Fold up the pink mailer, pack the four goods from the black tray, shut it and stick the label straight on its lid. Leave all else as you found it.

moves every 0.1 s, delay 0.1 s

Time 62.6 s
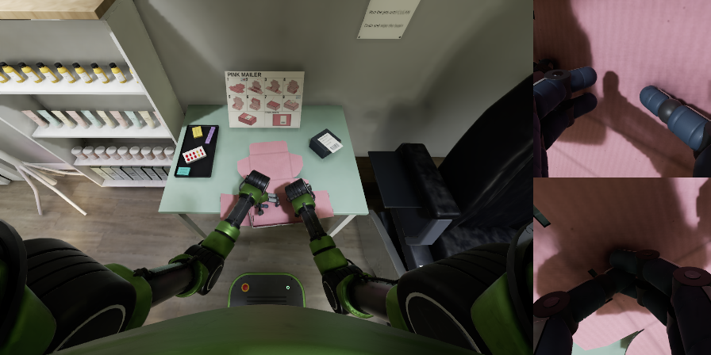C560 R529729350477591535407469520000t500502640i512498642m488499644e551656254 L502727343550587506414550490033t500522644i512472646m488472646e453653265 E500560

R481504487500505500500t500521486 L479502495500506500500t500512503
R482504488500505500500i500487494m500482489 L480502495500505500500t500514503
R486504490t500515490i500493497m500486492 L483502495500504500500t500515503
R489504493499503500500t500510494i500498500m500491495 L488503496500503500500t500516503
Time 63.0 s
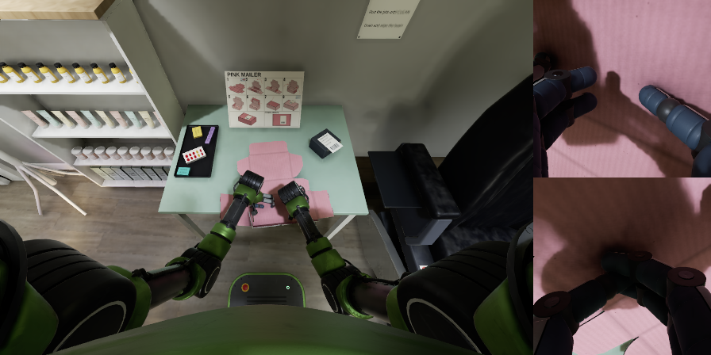C560 R525730348480591536408469525000t500503640i512493639m488499644e551656253 L497727343550587503414550494033t500523644i512472646m488472646e451654264 E500560

R493504495t500504498i500502503m500496498 L492504497t500517502
Rt500499501i500507505m500500501 L495506498t500518502
Rt500493503i500511506m500504502 L496506498t500518502
Rm500504502 Lt500519502
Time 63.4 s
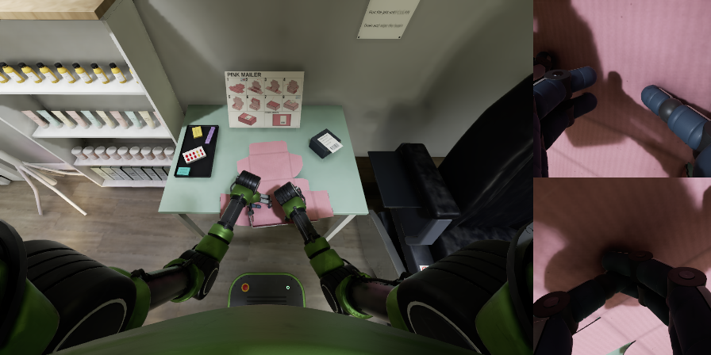C560 R522730347481591536409470528000t500501641i512495641m488502645e550656254 L494727343550587502413550497035t500524644i512472646m488472646e450654263 E500560

hold
Ri500511506m500503501 Lt500521503
Rt500494502 Lt500522503
Rm500503501 Lt500523503
R498503498t500493502i500512506m500504501 Lt500524503
R498494498t500487504i500518507m500510502 Lt500524503
R499485499500500501500t500475504i500527507m500521503 Lt500525502
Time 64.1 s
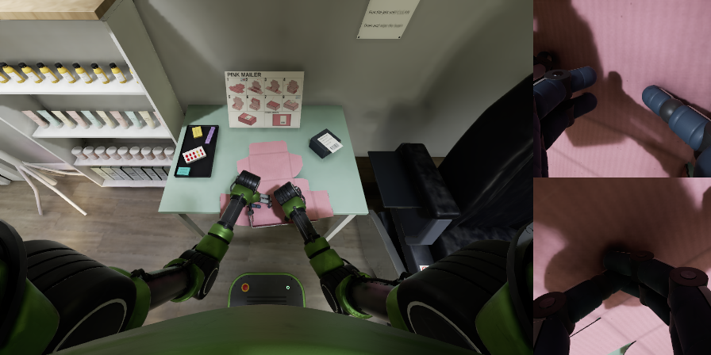C560 R522729346480591536409470528000t500499640i512496641m488503645e550656254 L494727343550587502413550497036t500525645i512472646m488472646e450654263 E500560

R503480503501498503500t500468504i500533506m500527502 Lt500526502
R509481508500495506500t500469504i500531506m500521501 Lt500527502
R518485516500491511500t500485500i500518501
R528487526500487515500t500496500i500508500m500504499 Lt500527502
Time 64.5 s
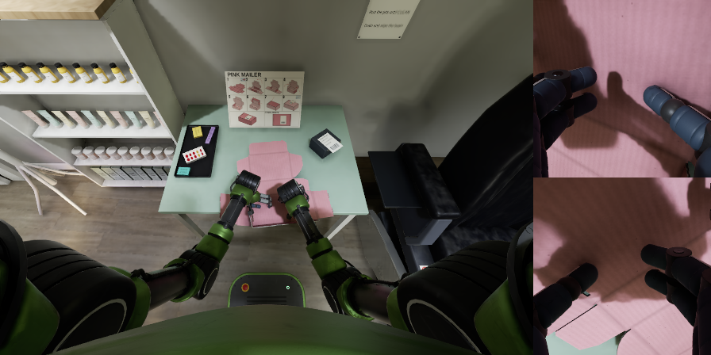C560 R523724347476590535409466525040t500469645i512526647m488528648e551656252 L494727343550587502413550497037t500527645i512472646m488472646e450654263 E500560

R538488536500483519500i500503500 Lt500527502
R546487544500480523500t500502501
R550487549501478525500i500499500m500499500 Lt500526502
R550488553502477526500
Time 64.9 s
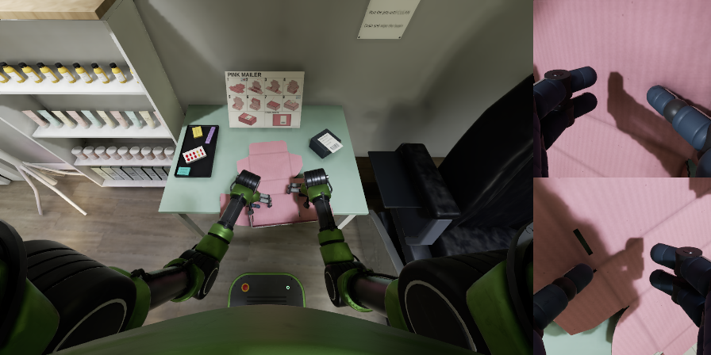C560 R536720361447581526418444507044t500468645i512530647m488530647e553655262 L494726343550587502413550497039t500529645i512472646m488472646e450654263 E500560

R545492551502478524500t500501500m500499500
R537498548502480522500t500501500i500499500
R527506540502483519500t500501500
R518512532501486515500t500501500
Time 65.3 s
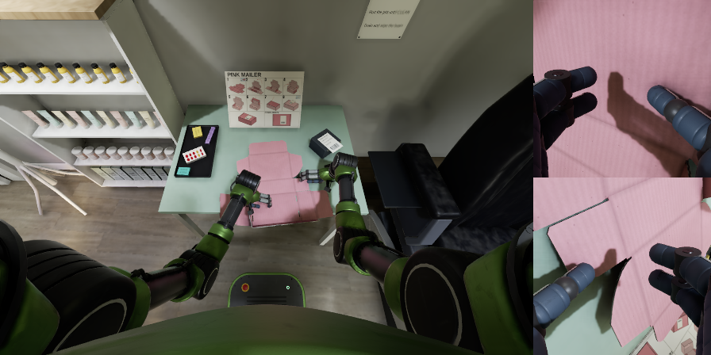C560 R548719376423563512436424489043t500469645i512529647m488529647e562646286 L494726343549587502413549497040t500529645i512472646m488472646e450654263 E500560

R510511520501491510500t500501500i500499499
Rt500501500
hold
hold
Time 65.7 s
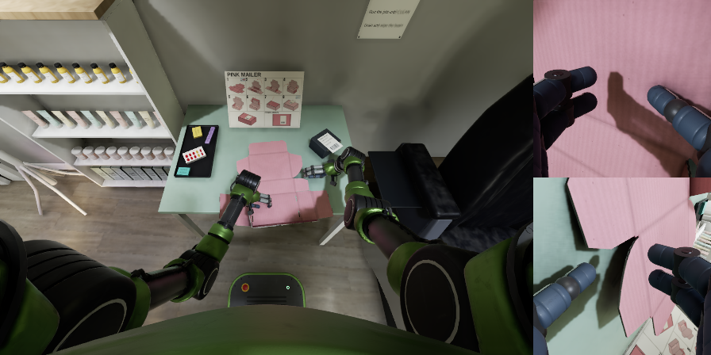C560 R550721380417556506444419483041t500470645i512528646m488529647e567638299 L494726342549587502413549497040t500529645i512472646m488472646e450654263 E500560

hold
Lt500525502
R499501500
R496505501
R492511502500499500500
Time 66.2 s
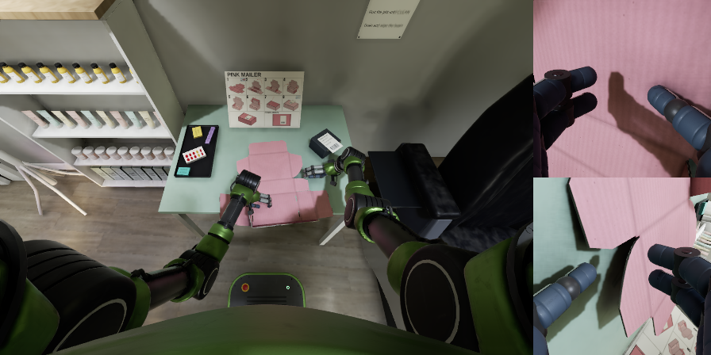C560 R550722381417556506444419483041t500470645i512528646m488529647e567637300 L494726343549587502413549497040t500529645i512472646m488472646e450654263 E500560

R487511500
R484508497
R482504492500499499500 Lt500524502
R481501490500498499500
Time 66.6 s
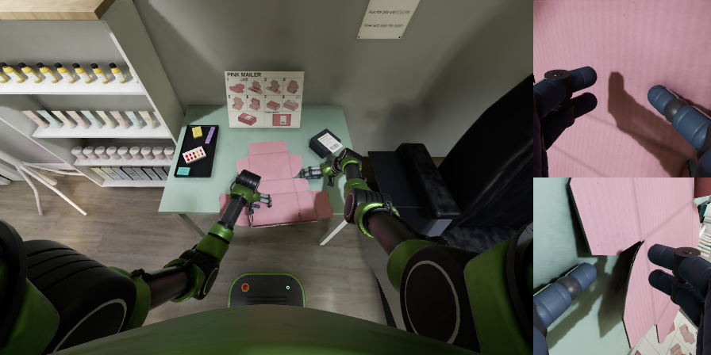C560 R547725381417556505444419483041t500470645i512528646m488529647e567636302 L494726343549587502413549497040t500530646i512472646m488472646e450654263 E500560

R486497486500495500500
R492492485500491501500
R497485484500488502500
R499478484499486502500
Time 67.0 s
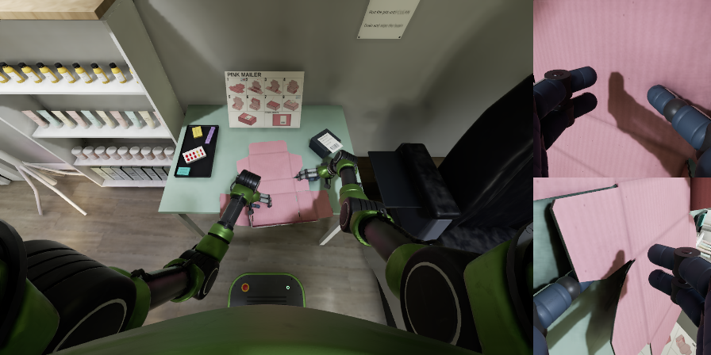C560 R543724377417556502445419480041t500470645i512528646m488529647e564640297 L494726343549587502413549497040t500529646i512472646m488472646e450654263 E500560

R496474483499485502500
R492474482500485501500t500501500 Lt500524501
R485478480500486498500
R479482478501488494500t500502500
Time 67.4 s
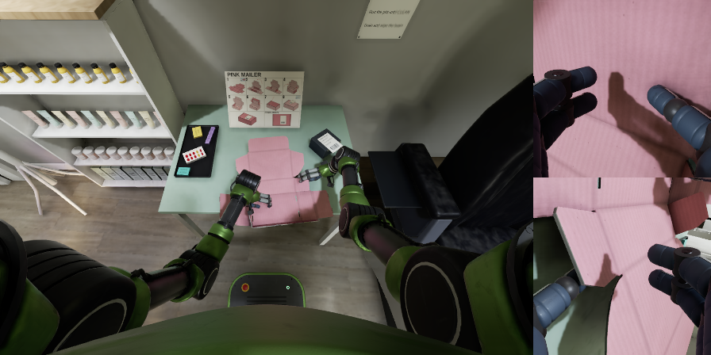C560 R542716371417555487450418471042t500469646i512528646m488529647e563643292 L494726343549587502413549497040t500529646i512472646m488472646e450654263 E500560

R473487478501491491500t500503500
R468492480502494490500
R465497483503495490500
R463502487503496489500m500499500
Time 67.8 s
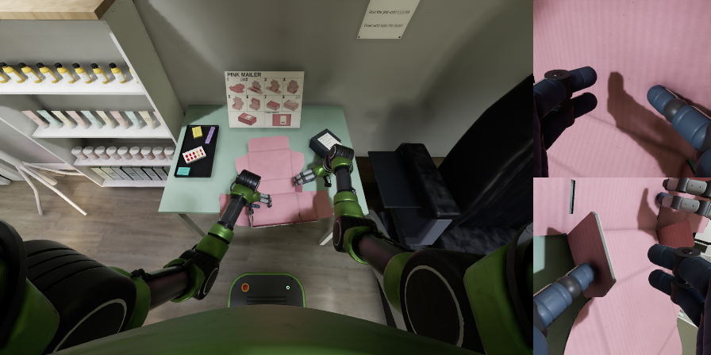C560 R535713365423561481447423465041t500471646i512528646m488529647e558647286 L494726343549587502413549497040t500529646i512472646m488472646e450654263 E500560

R464508491503497489500
R465514494503498489500
R468519498503499489500
R472523500503499489500
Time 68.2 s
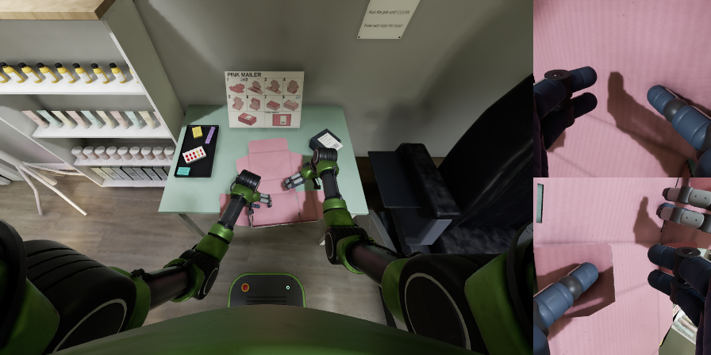C560 R525715361432571480439431461039t500472646i512528646m488528647e553649281 L494726343549587502413549497040t500529646i512472646m488472646e450654263 E500560

R480519501502499492500
hold
R502497500500500501500t500499500
R514485498499500506500
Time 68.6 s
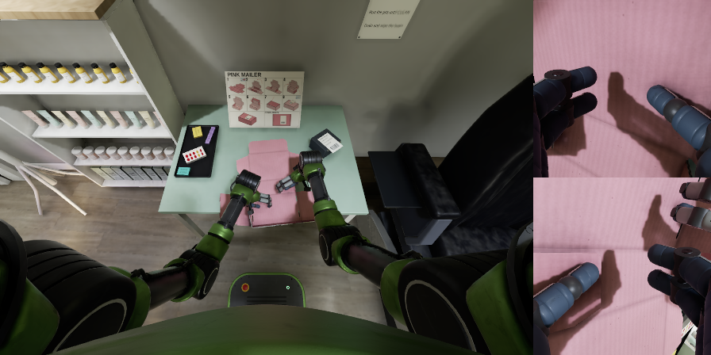C560 R518721362440577481433438459039t500472646i512528646m488528647e550649281 L494726343549587502413549497040t500529646i512472646m488472646e451654263 E500560

R525478499497501510500
R532477501497502512500t500499500
R538483506496503514500t500499500
R541489510496503515500t500499500
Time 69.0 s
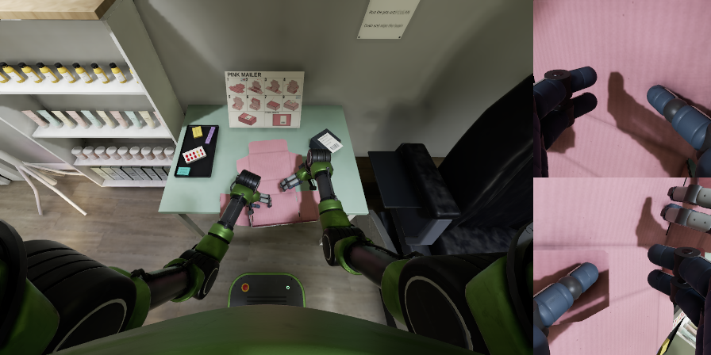C560 R525715362432571480439431461039t500472645i512528646m488528647e554649281 L494726343549587502413549497040t500529646i512472646m488472646e450654263 E500560

R540496515496503514500
R536501518497503512500
R526503515498503508500
hold
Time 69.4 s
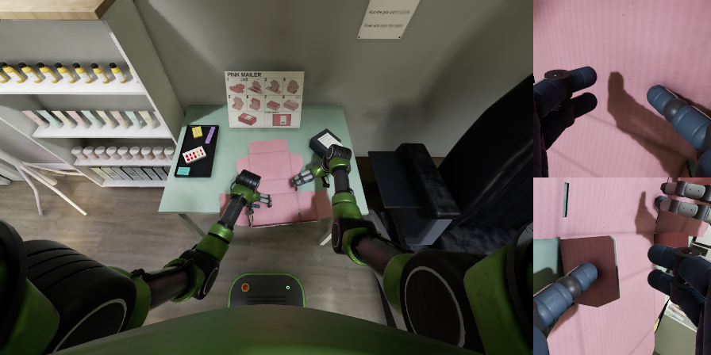C560 R537713366421559480449421466040t500471645i512528646m488528647e560645290 L494726343549587502413549497040t500529646i512472646m488472646e450654263 E500560

hold
R501500501
Lt500524501
R500500500500500500500
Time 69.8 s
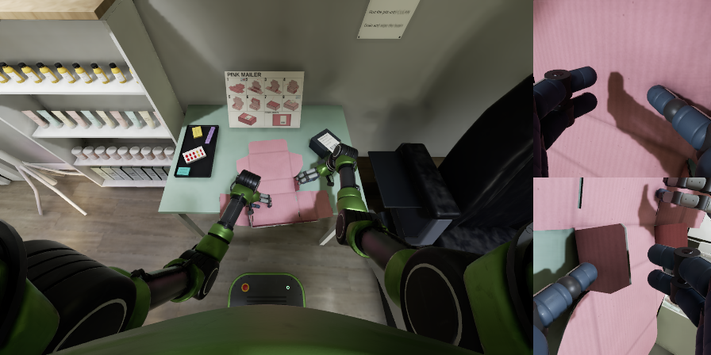C560 R540713368420556481451419467040t500471645i512528646m488528647e562644291 L494726343549587502413549497040t500529646i512472646m488472646e450654263 E500560

hold
R499500500t500503500i500498500m500497499
R497501500499502495500t500505500i500496500m500494499 L498507497
R495502500497504488500t500505500i500496500m500494500 L499504497
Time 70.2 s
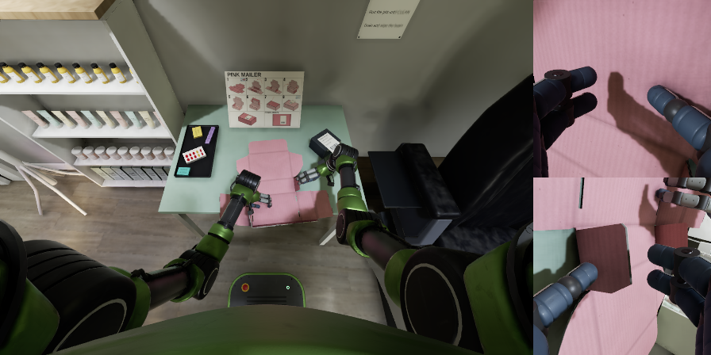C560 R540714368420557481450420468036t500473645i512527646m488526646e561644291 L494726343549587502413549497040t500529645i512472646m488472646e450654263 E500560

R494503500495505483500t500505500i500496500 L504503498499498499500
R493504500494506480500t500505500i500496500m500496500 L509504499500496499500
R492504500493506480500t500505500i500496500m500495500 L514505500500495499500
R492505500493506479500t500505500i500496500m500495500 L518506501500495499500t500517501
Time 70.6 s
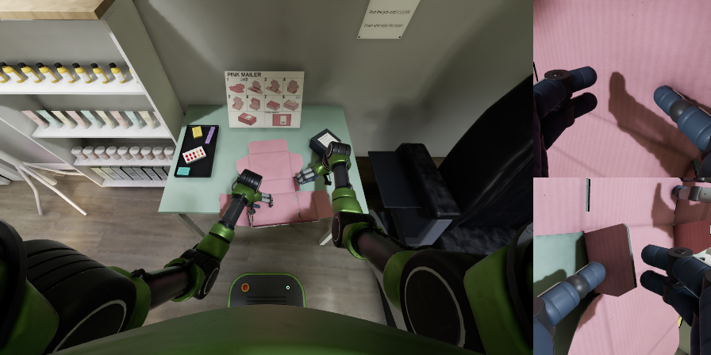C560 R539715368430569482436428474026t500478645i512523646m488521647e559645289 L496725343549587503413549495047t500536646i512472646m488472646e451654263 E500560

R493505501493506479500t500505500i500496500m500495500 L521508502500494499500t500513501
R494505502493507479500t500505500i500496500m500495500 L522510503500494498500t500507501
R494506502493507479500t500505500i500496500m500495500 L520513502t500501502
R494506501494507479500t500505500i500496500m500495500 L516516500500497496500t500497502
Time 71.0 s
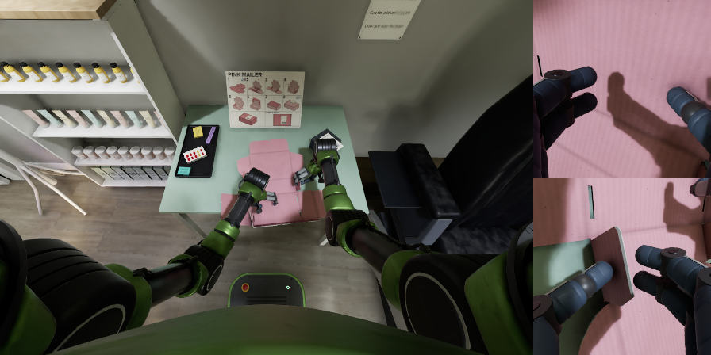C560 R537717368448583480418445486014t500485645i512518646m488515647e554643293 L502724345546589507412546489055t500544646i512472646m488472646e455653267 E500560

R494505501494506479500t500505500i500496500m500495500 L510517498t500495502
R493505500494506479500t500505500i500496500m500495500 L507516497t500495502
R495504500495504484500t500499500i500496500m500495500 Lt500496502
R497502500t500498500i500499500m500495500 Lt500500502
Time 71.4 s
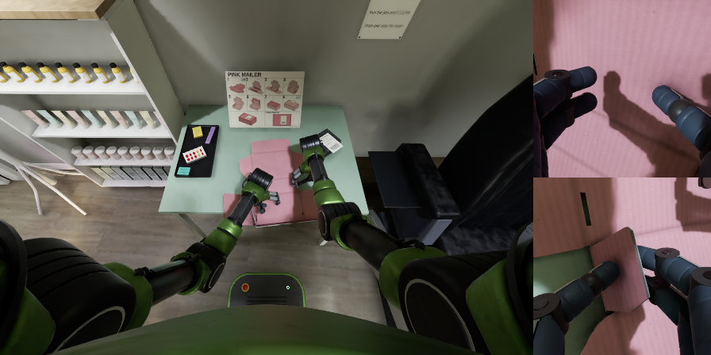C560 R536719368464591478408462494005t500490646i512515647m488510647e549641296 L503726345546588508412547487042t500531646i512472646m488472646e455653267 E500560

Rt500504499i500498499m500497499 Lt500503502
Rt500517492i500489495m500489494
Rt500528484i500480490m500482489 Lt500509502
R500500499500501500500t500531480i500476488m500477487 Lt500510502
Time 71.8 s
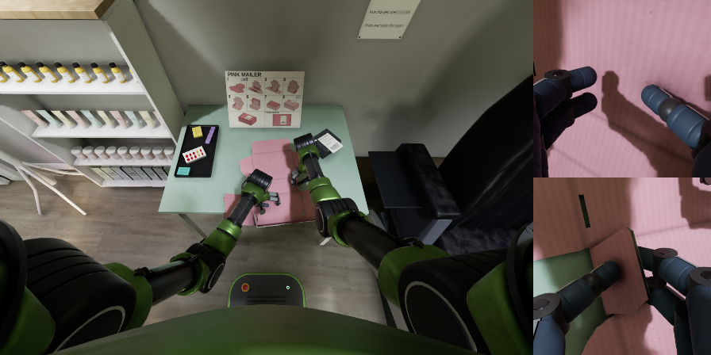C560 R535719368469592477406467496001t500491645i512512645m488506646e547640297 L504727344548588508413548487035t500525645i512472646m488472646e455653266 E500560

R498499493504503499500 Lt500511502
R497498484509506498500t500529481 Lt500511502
R496498476513509498500i500480490 Lt500512502
R495499471514511498500
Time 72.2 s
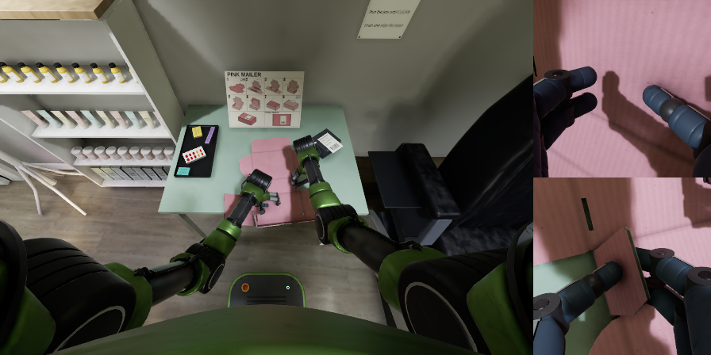C560 R535719365471595486405470499000t500492643i512510645m488506646e547645288 L504727344548588508413548487036t500525645i512472646m488472646e454653266 E500560

R495503469515512499500 Lt500513502
R494506469515512499500t500527484i500479489m500477487 Lt500513502
R493509471517514500500 Lt500514502
R491511474520516500500t500526485i500477488
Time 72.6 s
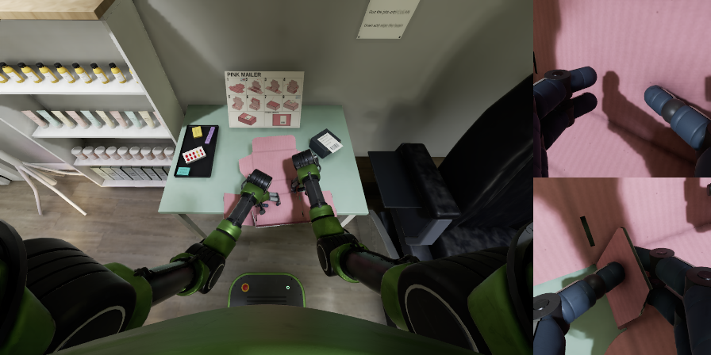C560 R535719358473596504404473506000t500494643i512511646m488506646e548651275 L503727344548588508413548487037t500527645i512472646m488472646e454653266 E500560

R491512477520515501500 Lt500514503
R492513480518514501500 L501507498
R493512484513510502500t500525485i500476486 L500499498t500515503
R495511487 L499488498500501497500t500515503
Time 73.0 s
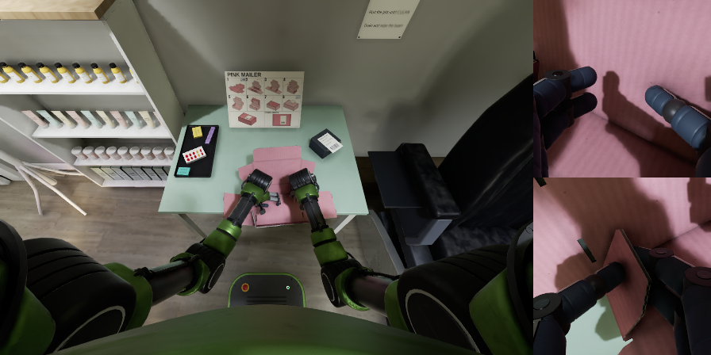C560 R534722354477593530405472516000t500495642i512511647m488506646e550655258 L504727344548587508413548487038t500528645i512472646m488472646e454653267 E500560

L495477496501503496500
Rt500522487i500476485m500476486 L489467493503505494500
R498505496 L482455489505507492500t500497499
L475447485507509489500t500490498
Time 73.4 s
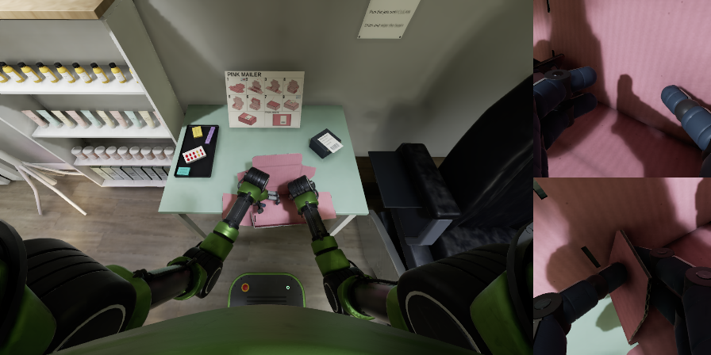C560 R533724351477591535406470518000t500496641i512511646m488507646e552656252 L501717342553585507416553492051t500541647i512472646m488472646e451654261 E500560

L469444481507509487500t500489498
Rt500521489i500475485m500475485 L463444478507509485500
L458448475506508484500
L455453474506507483500t500498500
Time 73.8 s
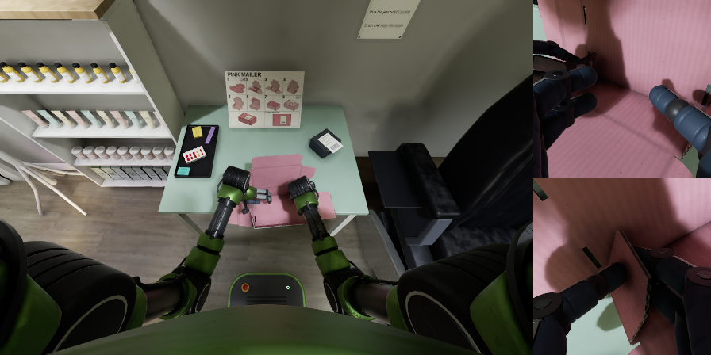C560 R533724351477591535406470518000t500496641i512511646m488507646e552656252 L493702338564577508423564503041t500531646i512472646m488472646e446656252 E500560

L452461472506505482500
L449469471505503481500
L447479470504500481500
Rt500520490m500474485 L446489469503498480500
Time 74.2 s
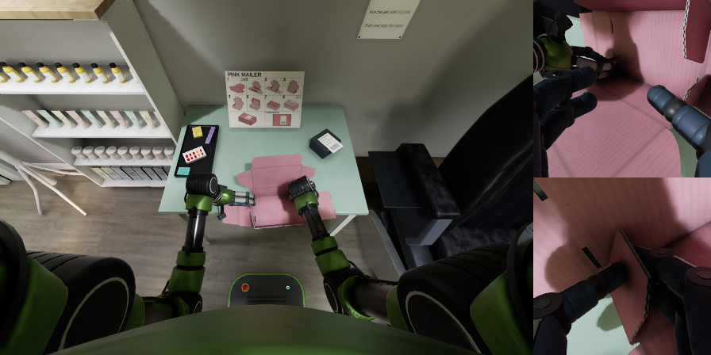C560 R533724351477591535406470518000t500496642i512511646m488507646e552656252 L478690329578563508437577510040t500529646i512472646m488472646e443656239 E500560

L447500469503494479500
L449510470502491479500
L453521471502487478500
Ri500474484 L457530472502485478500
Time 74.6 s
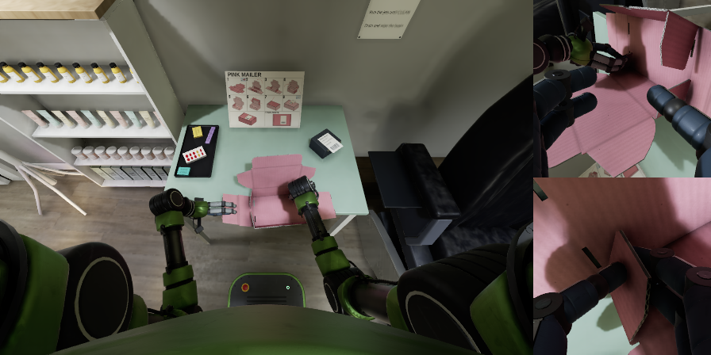C560 R533724351477591535406470518000t500496642i512511646m488507646e552656253 L462689320589543515455589509040t500529646i512472646m488472646e448655230 E500560

L462540474502481479500
L468547477502479479500
L476555480502476480500
L483560483502474481500
